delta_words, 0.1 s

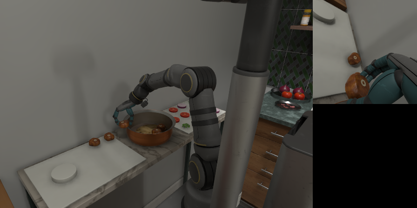R -136 471 872, -1 100 0, -100 -1 3, 42, tips 13 10 104, 17 65 106, 4 64 105. Base. Camera 586, 1 40 92, 100 -2 0

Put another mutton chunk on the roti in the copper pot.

R right 45 up 2 away 40 cw 5 close 15t500506500i500496500m500497500 B500500500
